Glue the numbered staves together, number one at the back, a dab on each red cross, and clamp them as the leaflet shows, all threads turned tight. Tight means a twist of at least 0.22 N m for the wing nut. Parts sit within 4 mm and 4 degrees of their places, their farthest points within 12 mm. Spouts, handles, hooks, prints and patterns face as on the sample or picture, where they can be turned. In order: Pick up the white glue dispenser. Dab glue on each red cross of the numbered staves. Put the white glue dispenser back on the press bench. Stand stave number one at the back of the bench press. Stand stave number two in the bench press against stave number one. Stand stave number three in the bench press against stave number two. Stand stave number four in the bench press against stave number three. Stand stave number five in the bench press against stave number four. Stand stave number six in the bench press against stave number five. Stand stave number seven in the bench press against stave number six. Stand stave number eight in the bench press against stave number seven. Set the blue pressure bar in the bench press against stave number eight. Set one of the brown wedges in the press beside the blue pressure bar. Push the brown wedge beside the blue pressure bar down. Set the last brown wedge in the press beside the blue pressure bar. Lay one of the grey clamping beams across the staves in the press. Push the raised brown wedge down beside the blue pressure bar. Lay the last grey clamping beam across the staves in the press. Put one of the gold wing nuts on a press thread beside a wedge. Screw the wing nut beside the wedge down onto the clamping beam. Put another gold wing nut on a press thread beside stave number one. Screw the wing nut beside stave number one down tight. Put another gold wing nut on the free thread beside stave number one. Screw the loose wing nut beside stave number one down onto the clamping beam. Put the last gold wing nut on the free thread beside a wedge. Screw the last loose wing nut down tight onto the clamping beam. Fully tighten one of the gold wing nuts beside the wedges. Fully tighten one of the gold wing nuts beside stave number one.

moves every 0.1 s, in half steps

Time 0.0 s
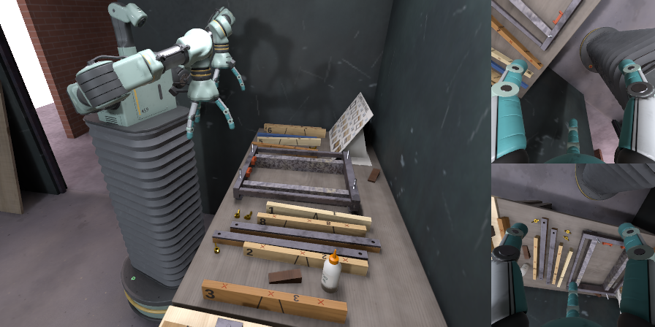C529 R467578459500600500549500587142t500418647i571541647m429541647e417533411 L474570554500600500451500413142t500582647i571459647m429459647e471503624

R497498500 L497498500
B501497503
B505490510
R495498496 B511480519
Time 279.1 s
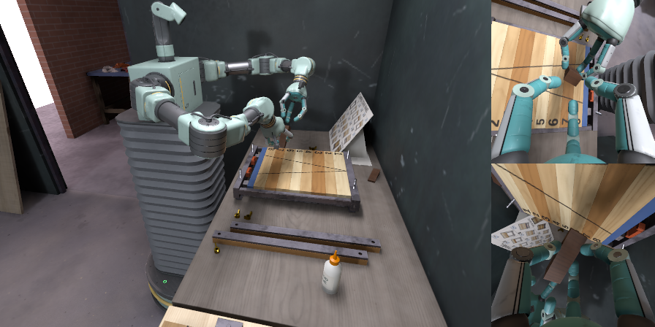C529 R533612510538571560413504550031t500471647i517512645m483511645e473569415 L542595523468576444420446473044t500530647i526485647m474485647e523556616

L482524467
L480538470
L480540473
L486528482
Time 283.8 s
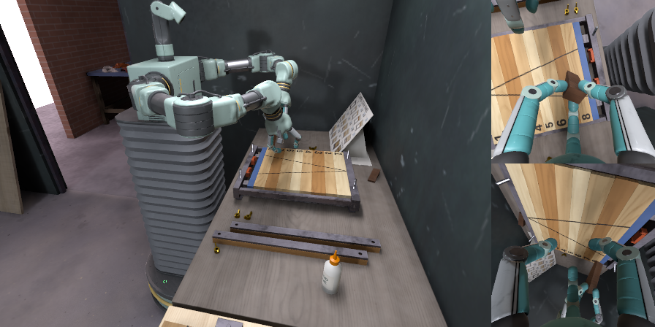C529 R536606479534588532418510557056t500464647i531518646m468518646e467553409 L526605523478590462403476499022t500518646i515491646m482490646e523552614

R534508389455516517500 L436514527516550465500
R533514390457516515500 L437522526518552469500
R530518398459516515500 L440530525518552471500
R524520416465514511500 L442536522520552473500
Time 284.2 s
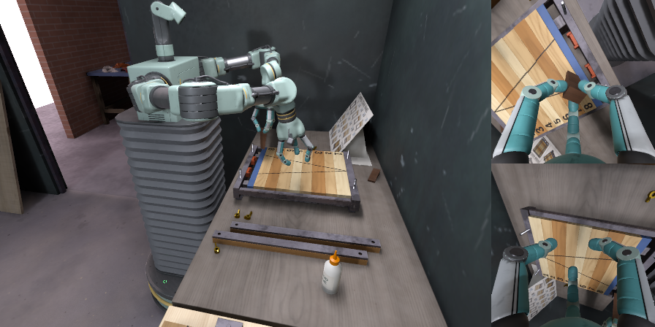C529 R542610458526596504423518561056t500463647i531518646m468518646e470544413 L515610528487597478405494531022t500518646i515491646m482490646e524546611

R515516442475510507500 L447542521522552474500i494505497m510510494
R506508472 L453546517522554477500
R500500493494502501500 L459546515521550481500
L467542511521542485500
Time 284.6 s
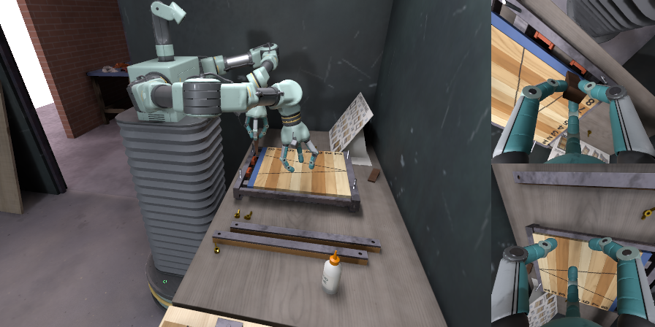C529 R544611452524597495424522562056t500463647i531518646m468518646e472543415 L507619531497600495420501560022t500518646i515491646m482490646e525542601

L479530509514530491500
R498498503
L496502505
hold
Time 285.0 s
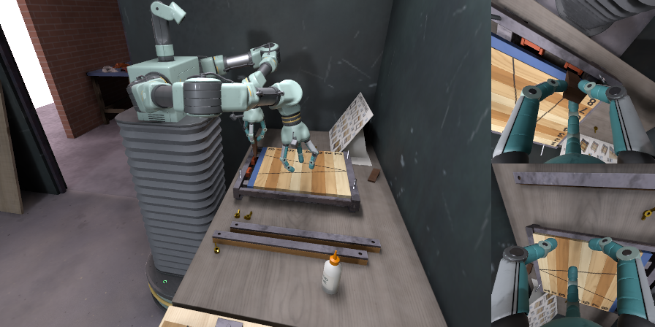C529 R544612453524597495424522562056t500463647i531518646m468518646e473543415 L505622532500600500427500568022t500518646i515491646m482490646e526541596

Lt499490495i495505497
hold
L497498500
hold
R498498503 L496500499
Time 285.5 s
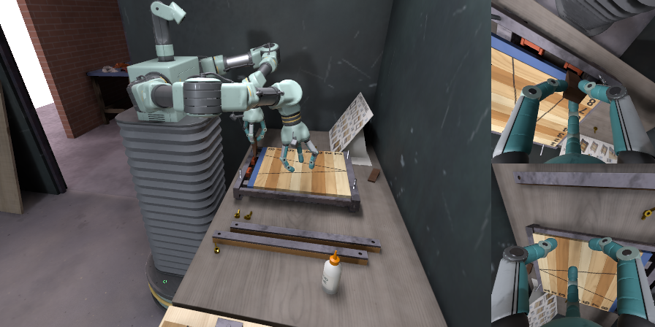C529 R544612453524597495424522562056t500463647i531518646m468518646e473543415 L505622532500600500427500568022t500518646i516491646m482490646e526542596

hold
hold
R498496503 Lt499489495i495504498
hold
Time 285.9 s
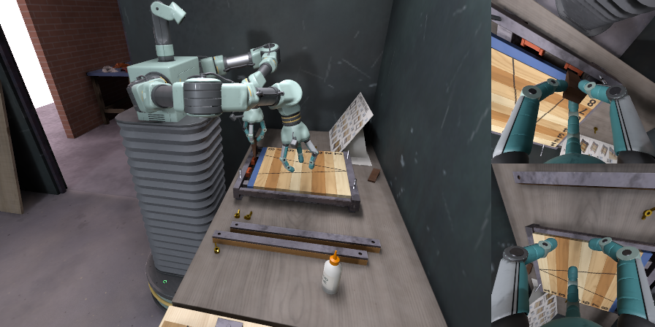C529 R544612453524597495424522562056t500463647i531518646m468518646e473543415 L505623532500600500426500568022t500518646i516491646m482490646e526542595

hold
L497506500501500496500
L498514499503502492500
L498524499
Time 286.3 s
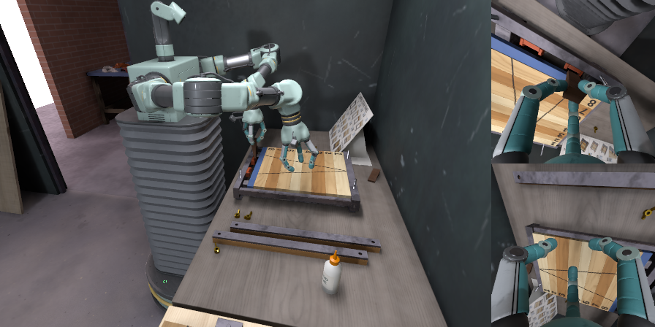C529 R544612453524597495424522562056t500463647i531518646m468518646e473543415 L505624532502600501427501568022t500518646i516491646m482490646e526542594

L500530500
L502534501
L502534501
L504530501
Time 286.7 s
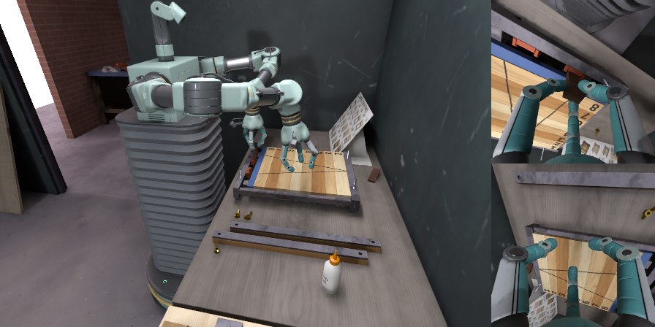C529 R544612453524597495424522562056t500463647i531518646m468518646e473543415 L506630531503600501427501569022t500518646i516491646m482490646e527546592

L502524501
L502512501
hold
hold
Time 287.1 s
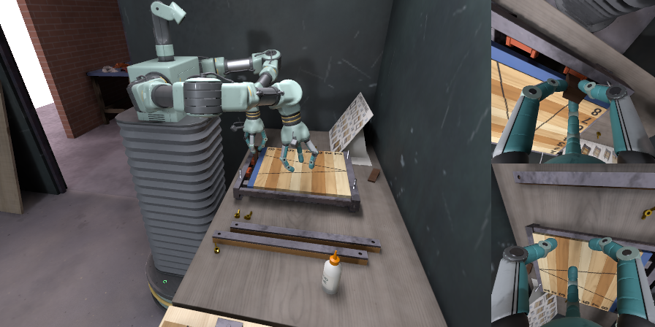C529 R544612453524597495424522562056t500463647i531518646m468518646e473543415 L506634531503600501427501568022t500518646i516491646m482490646e527549591

hold
hold
hold
Lt499489495i496504498m511510494
L498496503
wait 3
Lt500494498i498502499m505506497
Lt500499500i499500500m501500500
Lt500501500i501499500m499499500
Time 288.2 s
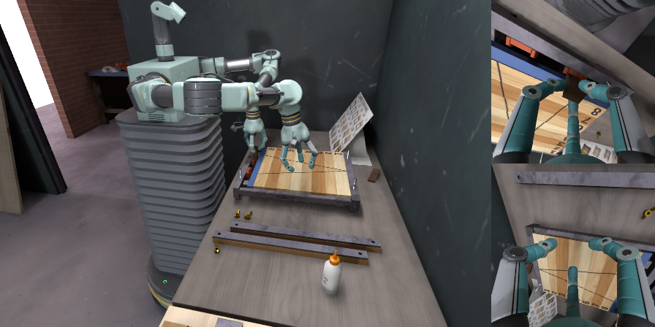C529 R544612453524597495424522562056t500463647i531518646m468518646e473543415 L506634531503600501427501568024t500519647i517490646m481489646e527548592

L499498502t500503500i503499500m498499500
Lt500504500i504498500m497499500
Lt500507500i506497500m495497500
Li505497500m496498500
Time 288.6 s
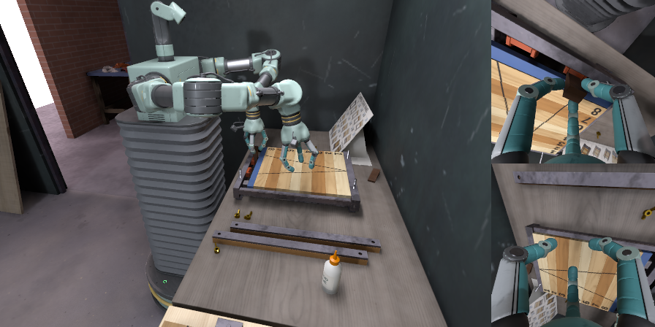C529 R544612453524597495424522562056t500463647i531518646m468518646e473543415 L506634531503600501427501568034t500525647i521488646m478487646e527548592

Lm498499500
hold
hold
L498488503
L498472503
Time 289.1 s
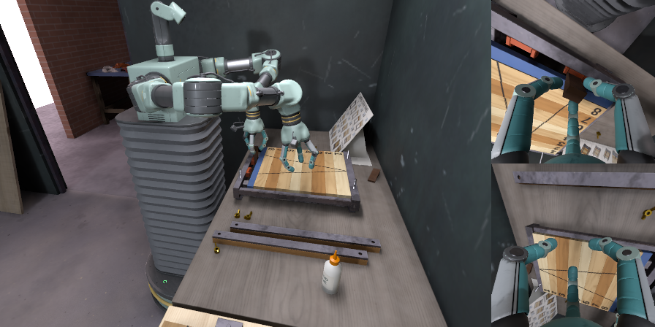C529 R544612453524597495424522562056t500463647i531518646m468518646e473543415 L506633531503600501427501568038t500527647i524487646m476487646e527548592

L499460504499500502500
L500460507498498506500
L499470509
L500484507499498504500
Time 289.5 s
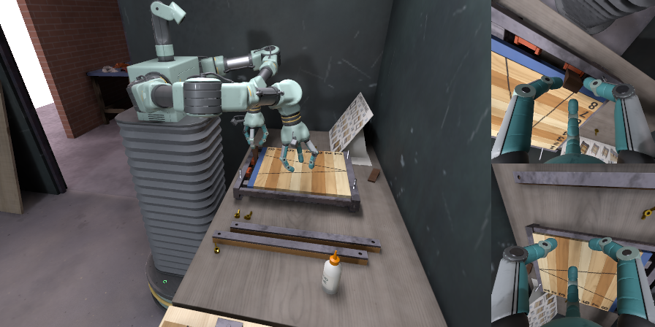C529 R544612453524597495424522562056t500463647i531518646m468518646e473543415 L506627532500600500427500568038t500527647i524487646m476487646e526544595

hold
L499498502
hold
hold
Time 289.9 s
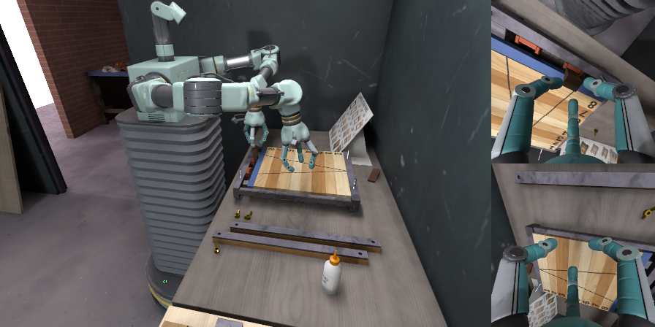C529 R544612453524597495424522562056t500463647i531518646m468518646e473543415 L506626532499600500426499568038t500527647i524487646m476487646e526544595

hold
Lt500492500i493504500m507504500
Lt500488500i490506500m510505500
Lt500488500i490506500m510505500
Lt500499500i497501500m502501500
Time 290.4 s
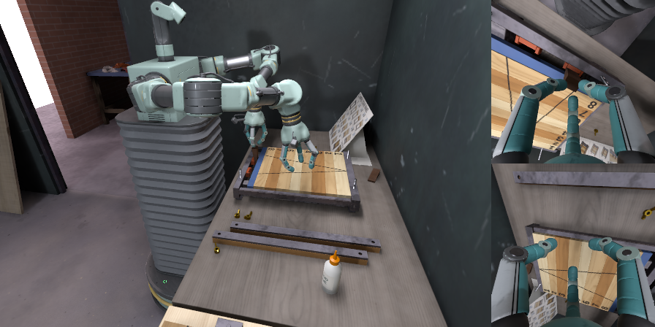C529 R544612453524597495424522562056t500463647i531518646m468518646e473543415 L506626532499600500426499568019t500517647i516491647m484491647e526544595

Lt500489495i486508493m514508493
Lt500496500i497502500m502502500
Li498501501m502501501
Lt500497499i495503498m504503498
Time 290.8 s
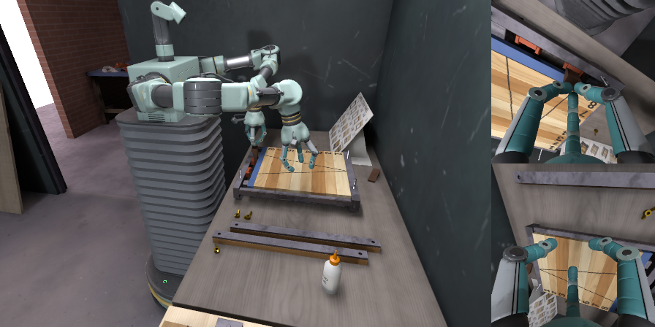C529 R544612453524597495424522562056t500463647i531518646m468518646e473543415 L506626532499600500426499568007t500511646i510495646m490494645e526544595

Lt500480488i475514481m525514482
Lt500501500i501499501m499500501
Lt500504503
Lt500505502i505497503
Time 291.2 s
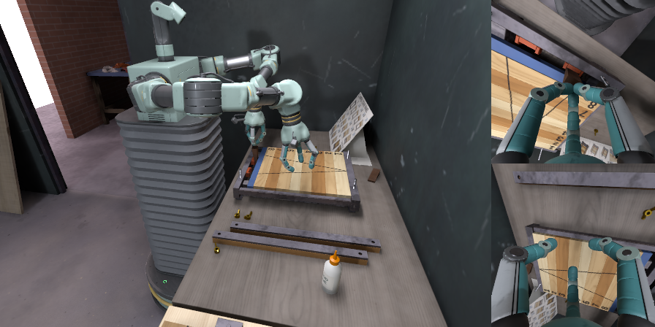C529 R544612453524597495424522562056t500463647i531518646m468518646e473543415 L506626532499600500426499568003t500510645i508496645m492496645e526544595

Lt500502501m498498502
hold
hold
L499506502
L500514500
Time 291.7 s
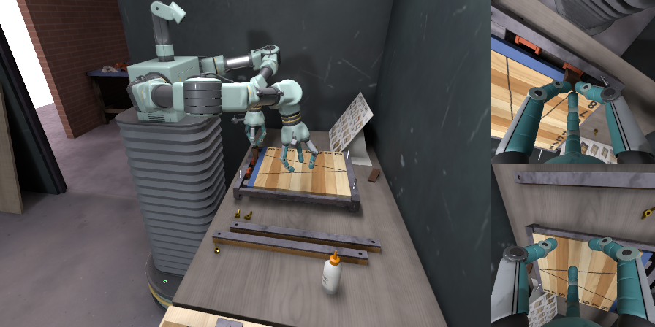C529 R544612453524597495424522562056t500463647i531518646m468518646e473543415 L506627532499600500426499568008t500512646i510494646m490494647e526544595

L500518500
L501518498
L501518498
L500524500498500499500
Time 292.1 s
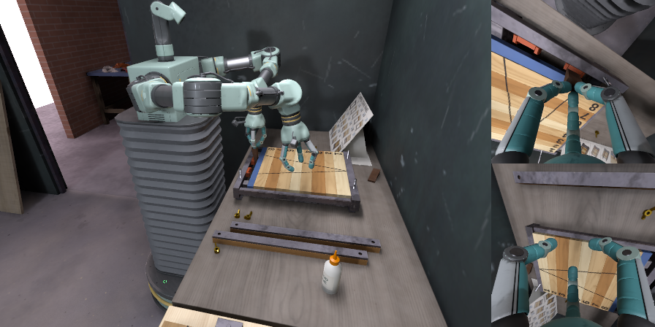C529 R544611453524597495424522562056t500463647i531518646m468518646e473543415 L507629532500600500426499568007t500512646i510494646m491495646e526546594

L502532501m499499501
L504534501m498498501
L504530501t500500501
Li500498501m498498502
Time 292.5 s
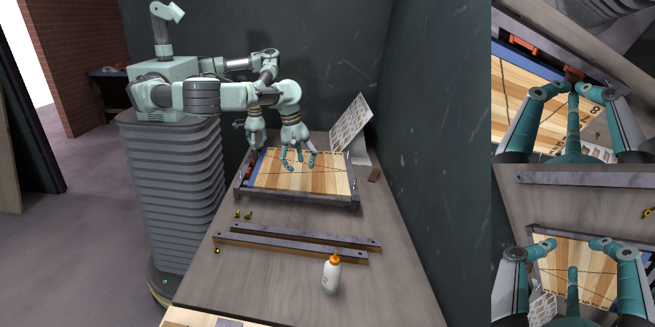C529 R544611453524597495424522562056t500463647i531518646m468518646e473543416 L507632532500600500426500568007t500512646i510495646m491495646e527548594

Lm498497502
hold
L499512502t500503502m497497502
Li502498502m496496503
L499514502t500504502i502497502
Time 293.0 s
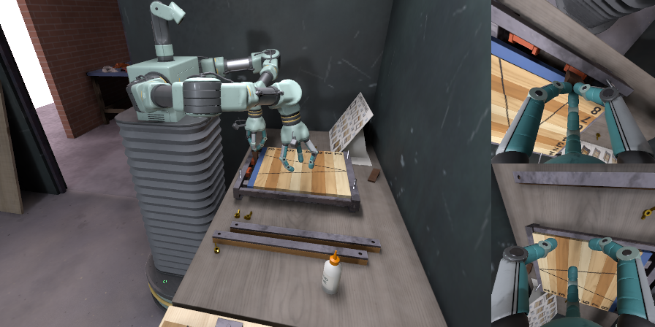C529 R544611453524597495424522562056t500463647i531518646m468518646e473543416 L507633532500600500426500568004t500510646i509495646m491495646e527548594

L502522501t500505502
L502524501m495495503
Lt500505503i503497503
Lt500506503
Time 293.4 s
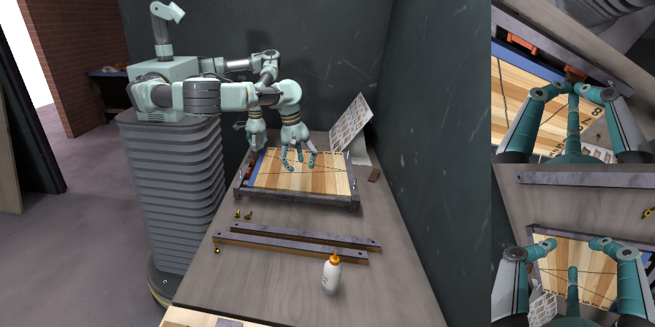C529 R544611453524597495424522562056t500463647i531518646m468518646e473543416 L508634531500600500426500568004t500510646i509495646m491495646e527549594

Li504496503m494494504
Lt500506503
Lt500506503m494494504
L499516502t500507503i505495503
Lt500507503i505495503
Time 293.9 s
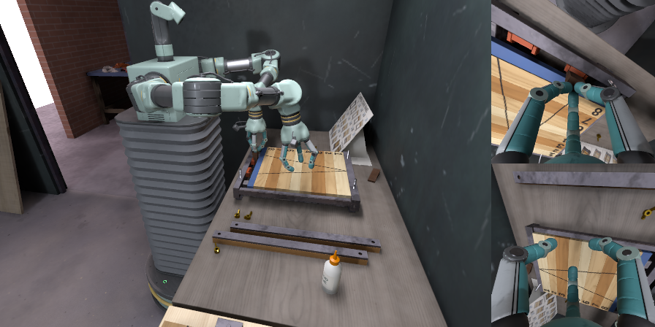C529 R544611453524597495424522562056t500463647i531518646m468518646e473543416 L508634531500600500426500568006t500511646i509495646m490495646e527549594

Li505494503m494494504
L498516503m494493504
Lt500507503i506494503
hold
Lm493493504
L498508503
L498494503t500507504i506495503m493492504
L498478503
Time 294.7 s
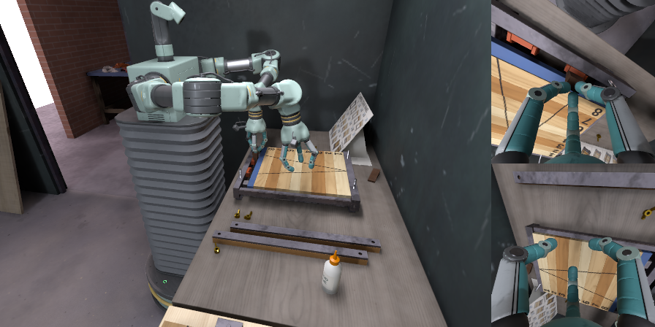C529 R544612453524597495424522562056t500463647i531518646m468518646e473543416 L508634531500600500426500568013t500514648i512492647m488492648e527549594

L493460502t500505502m498498501
L490456503t500498499i498503499m504504498
Lt500495497i496504498m505506497
Lt500495497
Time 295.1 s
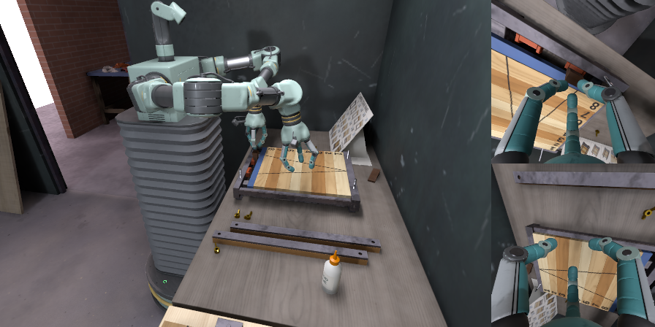C529 R544611453524597495424522562056t500463647i531518646m468518646e473543415 L507628532500600500426500568015t500515648i513492648m488492648e526545595

Li497502498
Lt500498499
L499498502t500499500
hold
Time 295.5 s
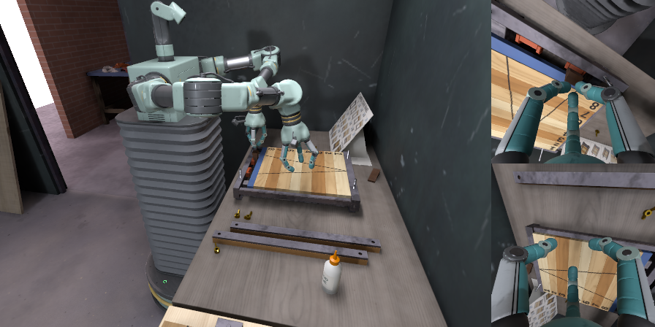C529 R544612453524597495424522562056t500463647i531518646m468518646e473543415 L507628532500600500426500568009t500512646i511493646m489494647e526545595

L498486503
L498466503
L499452502
L497452500
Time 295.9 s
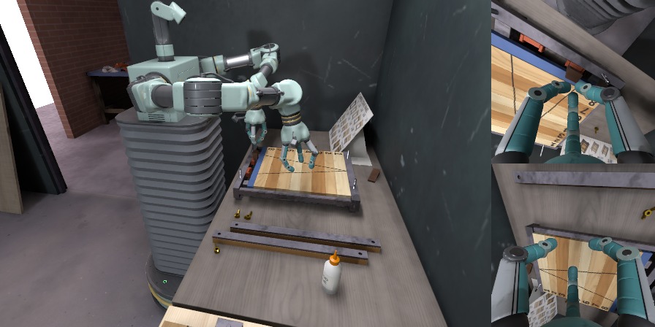C529 R544611453524597495424522562056t500463647i531518646m468518646e473543415 L507623532500600500426500568009t500512647i510494646m489494647e526541596

L497466500
hold
L499494502
hold
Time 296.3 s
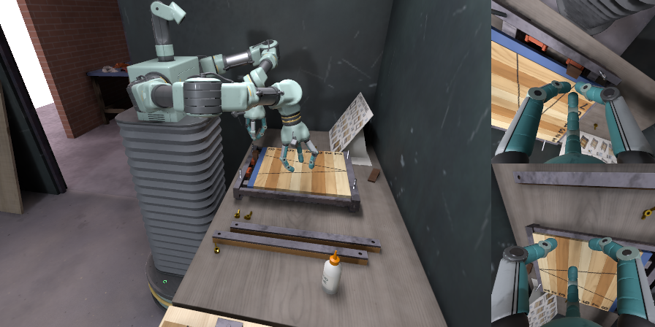C529 R544612453524597495424522562056t500463647i531518646m468518646e473543415 L507619532500600500426500568009t500512647i510494646m489494647e525538596

hold
B499500503
B498499512
B497498524
B496497537
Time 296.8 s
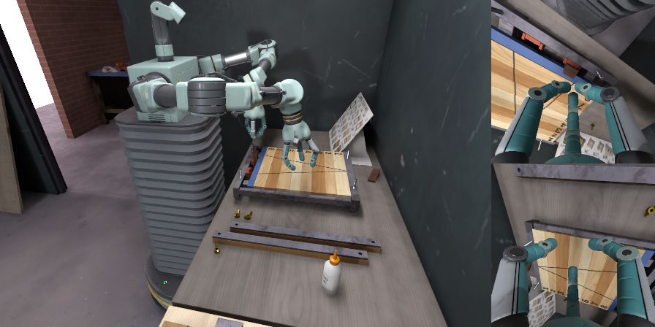C529 R546612457524597496422522559056t500463647i531518646m468518646e476543417 L506619534500600500424500565009t500512647i510494646m489494647e522538600

B494496548
B493496558
B492495566
B492494572
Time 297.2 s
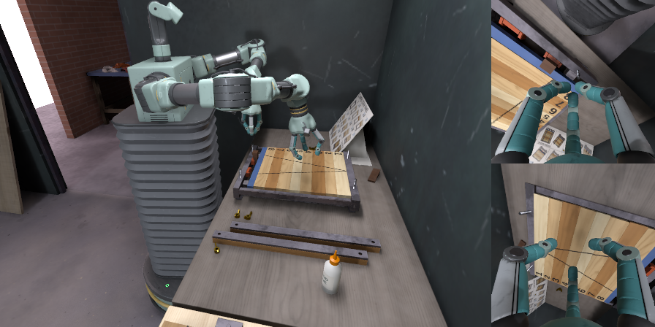C529 R554612479524597500414522545056t500463647i531518646m468518646e492543428 L502619549500600500414500551009t500512647i510494646m489494647e507538615

B491494576
L497498500 B491494577
B491494576
B492494573
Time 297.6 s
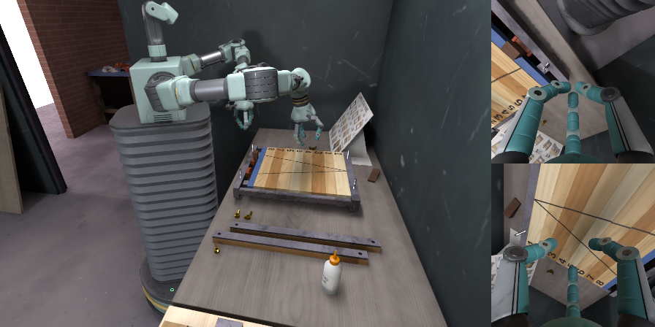C529 R560611511524597505406522525056t500463647i531518646m468518646e511543447 L493619567500600500405500531009t500512647i510494646m489494647e483538633

B492495568
B493496561
B494497551
B495497540
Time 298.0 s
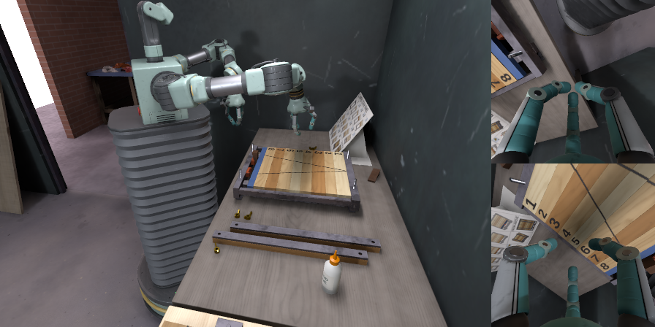C529 R559611537522597510403522507056t500463647i531518646m468518646e523543465 L483619580500600500401500513009t500512647i510494646m489494647e461538642

B497498528
B498499515
B500499507
B501497511
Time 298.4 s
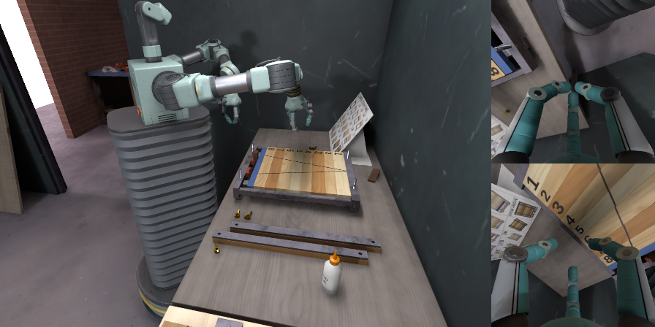C529 R558611544522597511402522501056t500463647i531518646m468518646e525543471 L480619583500600500400500507009t500512647i510494646m489494647e454538645

B501493523
B501490536
B503487548
B504485558
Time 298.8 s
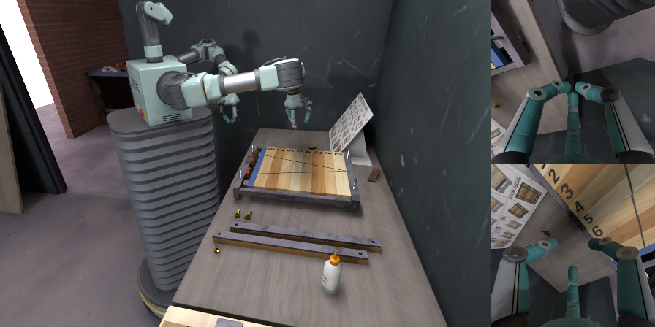C529 R558611556521597513403522492056t500463647i531518646m468518646e533543480 L476619587500600500400500497009t500512647i510494646m489494647e444538646

B504482566
B504481571
B504480575
B505480577
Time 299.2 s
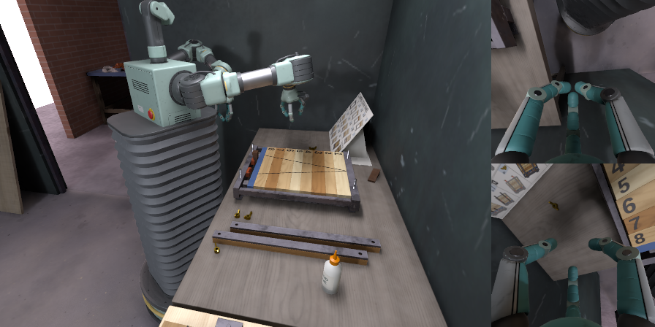C529 R554612582517597517407522472056t500463647i531518646m468518646e546543502 L468619595500600500403500476009t500512647i510494646m489494647e425538646

B505480577
B504481574
B504482569
B504484561
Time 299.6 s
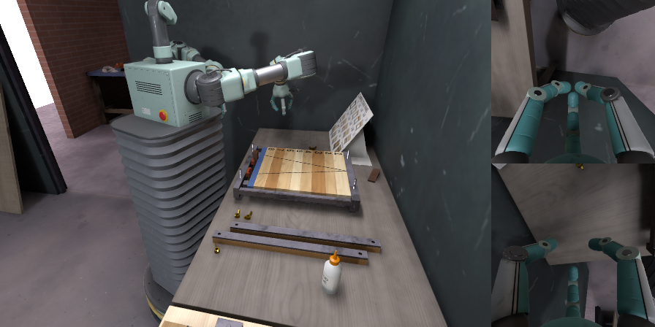C529 R545612607513597520415522452056t500463647i531518646m468518646e554543528 L458619601500600500410500455009t500512647i510494646m489494647e404538641

B503486552
B502489542
B502492530
B501496517
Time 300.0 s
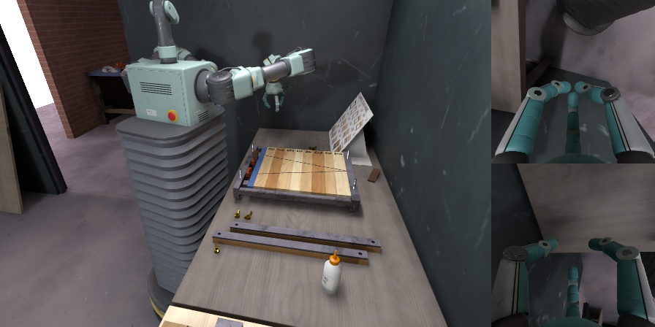C529 R537612621510597522422522441056t500463647i531518646m468518646e556543543 L451619604500600500417500444009t500512647i510494646m489494647e393538636

hold
hold
hold
hold
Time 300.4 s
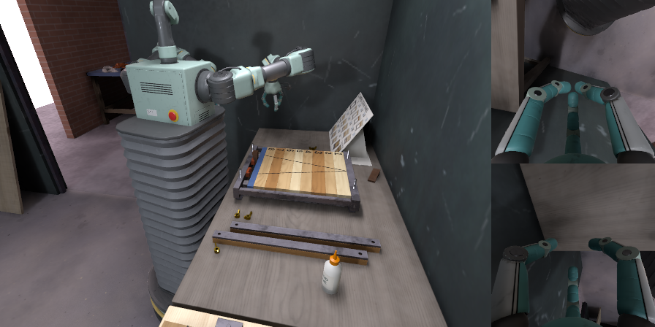C529 R536611622510597522423522440056t500463647i531518646m468518646e556543545 L450619604500600500418500443009t500512647i510494646m489494647e392538636

hold
R514498451499512502500t500498499i502501500m498502500
R528500404498526503500t500490499i510506500m491506500
R540500371496534502500t500482500i517510500m484510500
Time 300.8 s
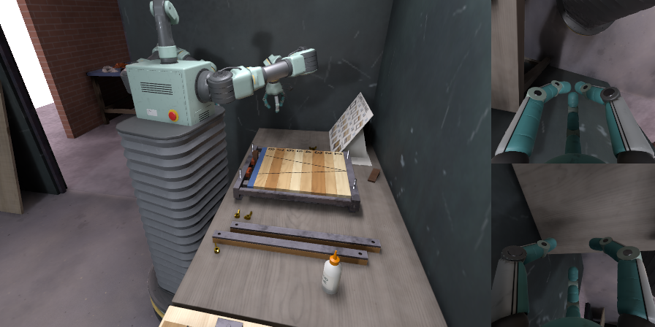C529 R538612615511597521418521446062t500460646i533519647m466520646e560543538 L451619604500600500418500443009t500512647i510494646m489494647e392538636

R542500367496534502500t500477500i521512500m479512500
R545500370495534504500t500483500
R546502373495536504500
R549500375495536504500
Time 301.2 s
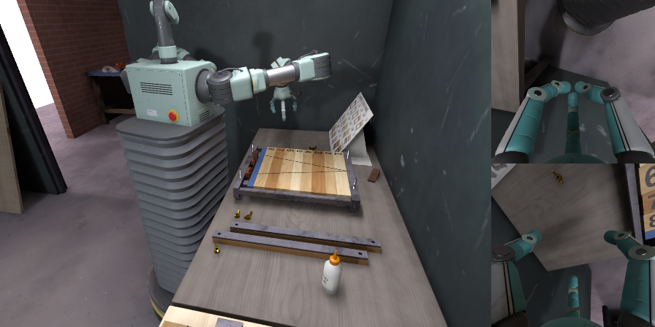C529 R547612590513598516408518465108t500438647i553531647m446531647e567544516 L451619604500600500418500443009t500512647i510494646m489494647e392538636

R551500376495534504500
R554500376495534504500
R557500378495534504500
R560500380495534504500
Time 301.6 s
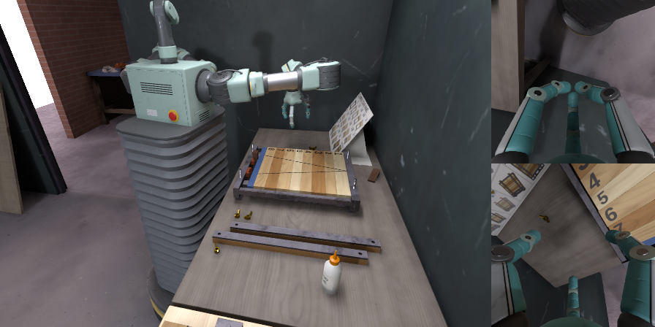C529 R558613566513599510402515487109t500437646i554531647m446531646e568549492 L451619604500600500418500443009t500512647i510494646m489494647e392538636

R565500384495534504500
R571502386493536502500
R577502391493536502500
R584502395494534501500
